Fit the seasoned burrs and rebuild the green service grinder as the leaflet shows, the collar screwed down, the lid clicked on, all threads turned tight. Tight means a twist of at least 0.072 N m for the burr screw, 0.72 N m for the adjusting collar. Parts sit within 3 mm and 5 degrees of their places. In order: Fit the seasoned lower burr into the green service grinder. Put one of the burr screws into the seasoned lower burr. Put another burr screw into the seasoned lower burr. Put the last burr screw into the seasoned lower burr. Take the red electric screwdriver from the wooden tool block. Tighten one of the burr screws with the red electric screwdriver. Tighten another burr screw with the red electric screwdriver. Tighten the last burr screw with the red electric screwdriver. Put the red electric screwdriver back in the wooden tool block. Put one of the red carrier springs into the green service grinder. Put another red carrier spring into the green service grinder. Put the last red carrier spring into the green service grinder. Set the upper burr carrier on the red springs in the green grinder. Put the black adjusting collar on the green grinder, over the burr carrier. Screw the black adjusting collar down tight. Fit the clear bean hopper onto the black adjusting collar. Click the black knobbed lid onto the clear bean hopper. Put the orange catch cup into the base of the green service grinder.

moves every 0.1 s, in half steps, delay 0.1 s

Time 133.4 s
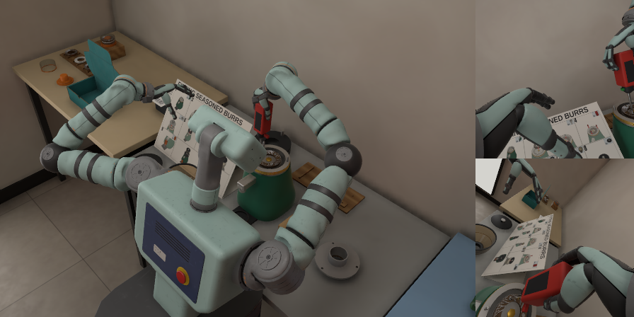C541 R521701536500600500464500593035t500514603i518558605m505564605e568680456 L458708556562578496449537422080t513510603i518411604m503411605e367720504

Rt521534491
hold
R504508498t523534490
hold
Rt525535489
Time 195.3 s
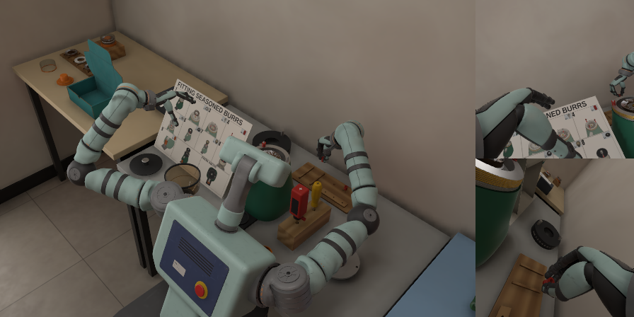C541 R577758552501600500458500591006t513528605i520547605m505548606e593742464 L459714556562578497450537422080t513510603i518411604m503411605e378744514

R419444467499466503500
R417446463501466502500t500505499
R415452460500468500500
R412456459498468501500
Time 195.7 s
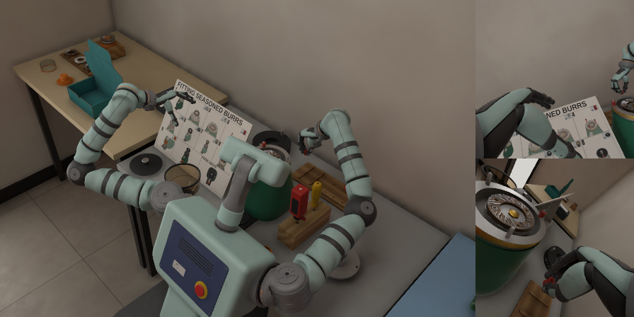C541 R557745544501600501434500575006t512528604i520546605m505548605e589734466 L459714556562578497450537422080t513510603i518411604m503411605e378744514

R412460457498468501500
R414464455498468501500
R412470452499466503500
R412474452499466503500
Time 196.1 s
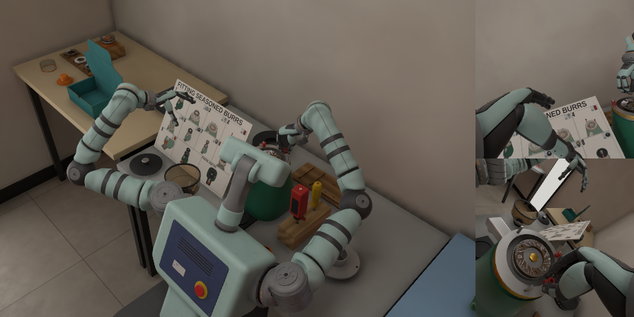C541 R540737536501600500419501559006t512529604i520546605m505548605e586731468 L459714556562578497450537422080t513510603i518411604m503411605e378744514

R420480454498470501500
R431488459498472501500
R447494465501472502500
R462500474501476502500m500497500
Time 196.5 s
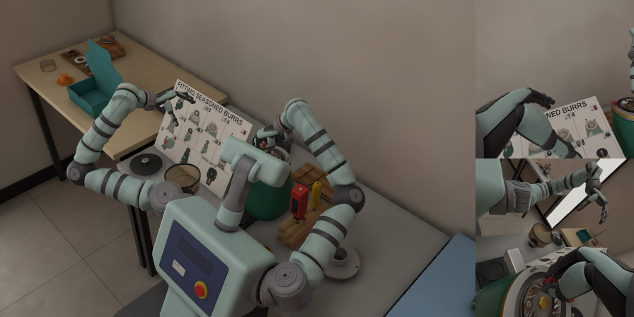C541 R523734527500600500408500538006t512529604i520546605m505548605e581728471 L459714555562578497450537422080t513510603i518411604m503411605e378744514

R481502486498486501500t500504499
Rm500497499
hold
hold
